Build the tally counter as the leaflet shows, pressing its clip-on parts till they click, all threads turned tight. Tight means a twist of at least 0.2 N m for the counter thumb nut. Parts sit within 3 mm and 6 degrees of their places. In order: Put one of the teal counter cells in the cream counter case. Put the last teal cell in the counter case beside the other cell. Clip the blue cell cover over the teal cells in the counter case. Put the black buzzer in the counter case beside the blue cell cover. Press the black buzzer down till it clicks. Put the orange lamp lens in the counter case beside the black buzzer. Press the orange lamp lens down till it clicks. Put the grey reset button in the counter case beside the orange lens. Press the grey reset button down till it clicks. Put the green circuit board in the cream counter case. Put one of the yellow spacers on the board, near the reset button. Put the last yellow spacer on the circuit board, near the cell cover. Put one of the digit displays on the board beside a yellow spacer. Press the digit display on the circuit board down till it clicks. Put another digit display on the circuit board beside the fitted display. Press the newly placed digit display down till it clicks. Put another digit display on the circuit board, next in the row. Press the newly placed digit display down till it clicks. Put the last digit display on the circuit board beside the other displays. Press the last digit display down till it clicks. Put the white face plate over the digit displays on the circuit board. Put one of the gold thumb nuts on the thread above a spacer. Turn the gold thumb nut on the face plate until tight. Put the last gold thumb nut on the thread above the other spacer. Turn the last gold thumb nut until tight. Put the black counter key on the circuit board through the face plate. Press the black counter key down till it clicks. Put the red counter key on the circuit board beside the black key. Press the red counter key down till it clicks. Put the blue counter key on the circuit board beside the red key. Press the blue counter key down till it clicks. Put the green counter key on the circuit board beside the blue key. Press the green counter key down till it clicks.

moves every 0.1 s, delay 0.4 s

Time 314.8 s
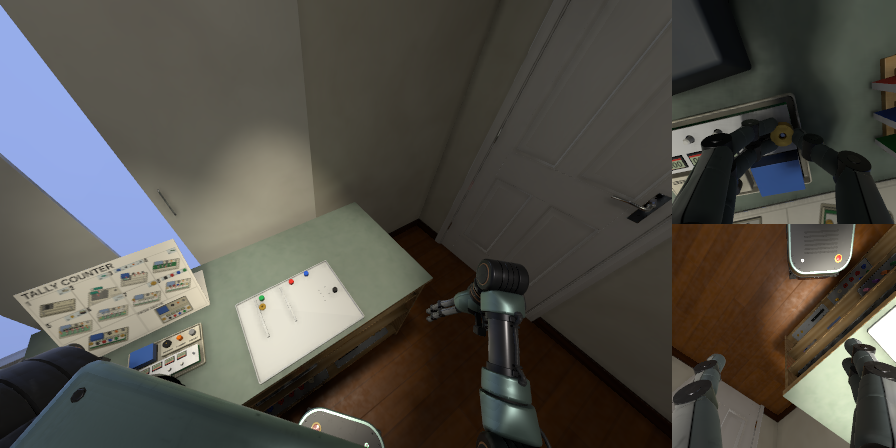C546 R586662312500600500403500523126t500425646i512574647m488574647e571630238 L339708281500600500402500482012t500516644i512485645m488487645e371587241 E514546

hold
L502500498500515500500i500528486m500525488
L502500498500527500500
L502499498500522500500
hold
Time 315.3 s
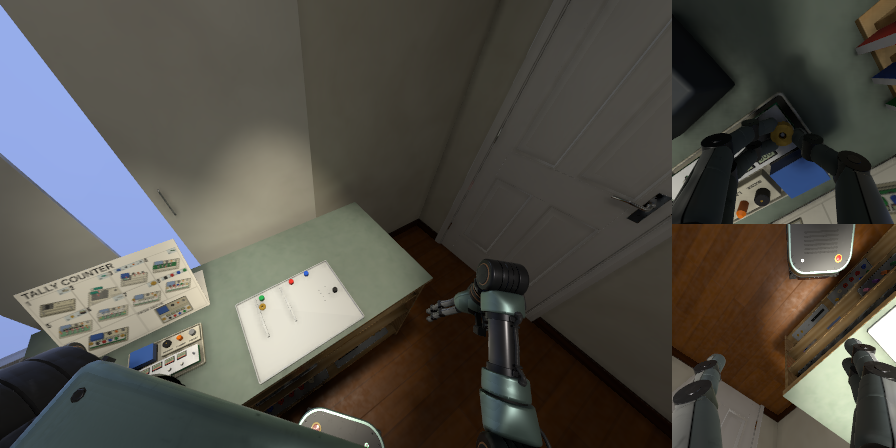C546 R586662312500600500403500523126t500425646i512574647m488574647e571630238 L339708281500600500402500518012t500516644i512485645m488488645e372588241 E514546

hold
hold
L502500498500512500500
L502500498500522500500
L502499497500518500500
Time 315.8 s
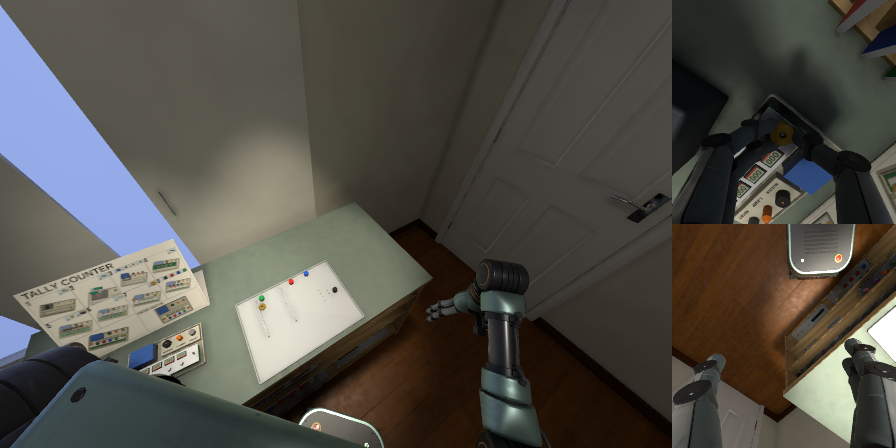C546 R586662312500600500403500523126t500425646i512574647m488574647e571630238 L339708281500600500410500543012t500516644i512485646m488488645e372588241 E514546

L502500497500508500500
hold
hold
L501498497500497500500t500474487i500522490m500517492
L502496497500494500500t500491497i500508498m500506498
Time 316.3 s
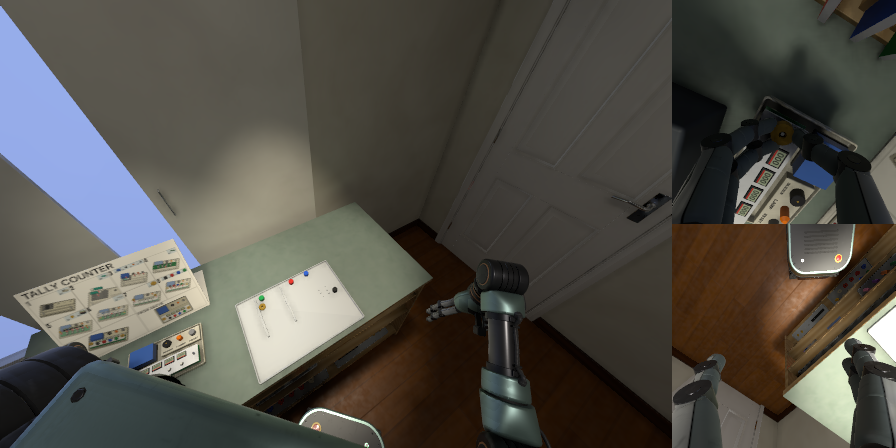C546 R586662312500600500403500523126t500425646i512574647m488574647e571630238 L339708281500600500420500560012t500516644i512485646m488489645e371588241 E514546

L502496498500495500500t500501500i500499500m500499500
Lt500502500i500498500m500498500
L501497498500499500500t500502499i500497499m500497499
Lt500503499i500496499m500496499
Lt500504499i500495500m500491500
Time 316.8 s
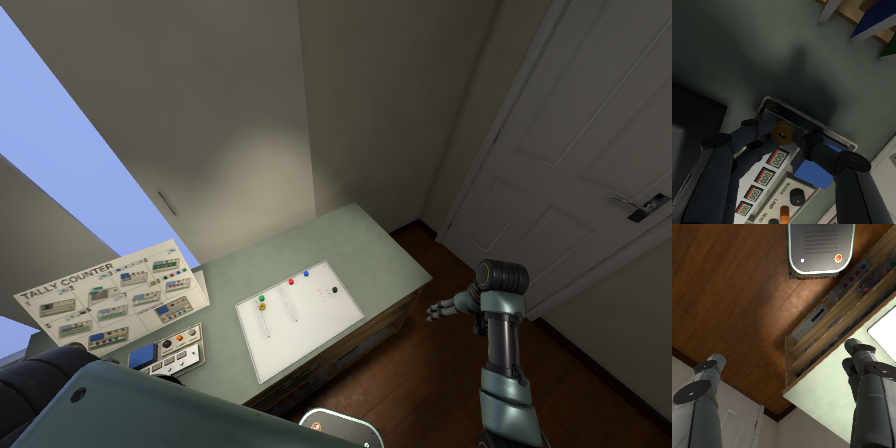C546 R586662311500600500403500523126t500425646i512574647m488574647e571630238 L340707281500600500417500556014t500518645i512484646m488488646e371587241 E514546

L500497499t500505500i500496501m500491501
L501492501t500502501m500494501
L506486504500501500500
L522489515500502500500i500499500m500499501
L540495526500502500500
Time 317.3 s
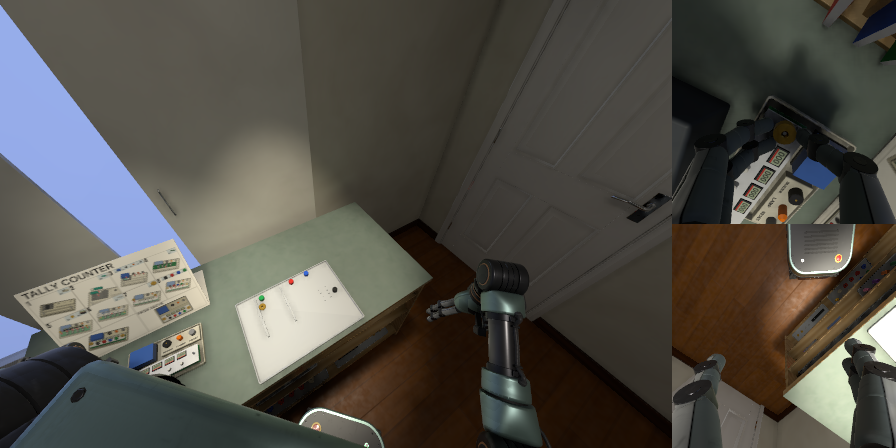C546 R586662312500600500403500523126t500425646i512574647m488574647e570630239 L339707281500600500416500555026t500523644i512479646m488481645e371586242 E514546

L550498534501502500500
L552498537500502500500
L553499538500502500500
L553499537500502500500
L553499536500503500500
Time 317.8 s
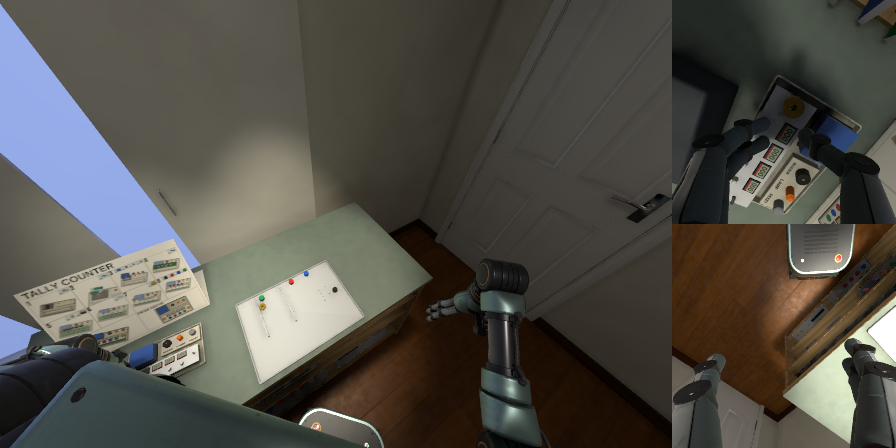C546 R586662312500600500403500523126t500425646i512574647m488574647e571630239 L350703289500600500418500557030t500524645i512477646m488476647e369582244 E514546

L553499537500503500500
L552499537501502500500
L553499537501502500500
L554499537500502500500
L554499537500503500500
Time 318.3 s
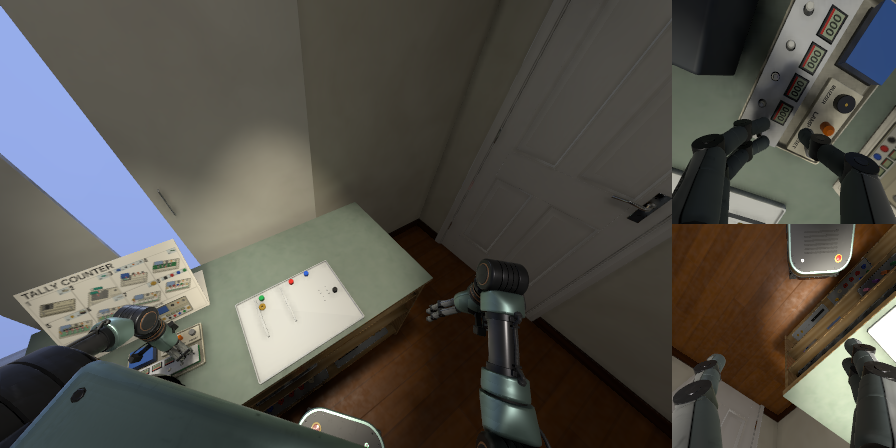C546 R586662312500600500403500523126t500425646i512574647m488574647e570630238 L377703308500600499420500561030t500524645i512477646m488476647e378599246 E514546

L552499536500503500500
L553499536
L547500533500502500500
L540502528500503500500
L531507521
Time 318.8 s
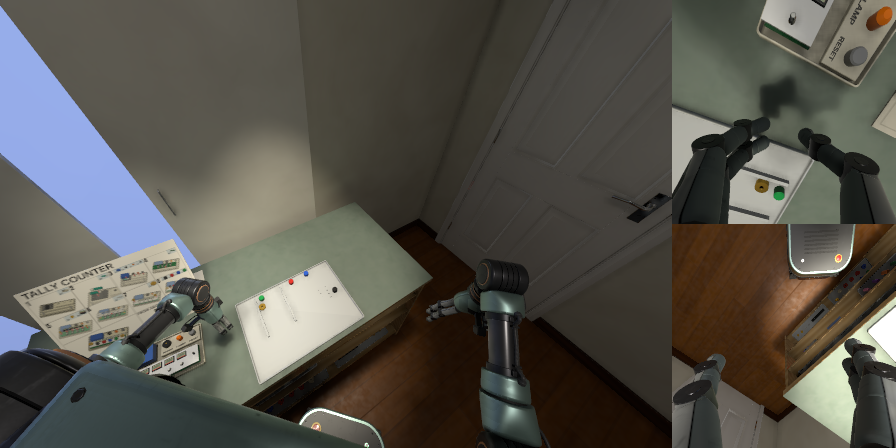C546 R586662312500600500403500523126t500425646i512574647m488574647e570630238 L404703328500600500423500564030t500524645i512477646m488477647e399619255 E514546

L522510514501502500500
L512510507
L505507502
L500504500
hold
